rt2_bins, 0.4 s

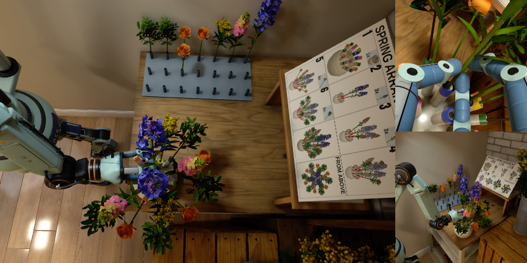R 487 -179 197, 97 14 -21, 16 -98 11, 9, tips 0 -8 144, 13 9 147, -12 9 147. Base. Camera 588 -324 955, 4 32 -95, 100 1 4

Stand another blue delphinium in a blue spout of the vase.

0 128 129 132 128 128 128 255 128 128 128 129 130 129 128 129 128 128 128 128
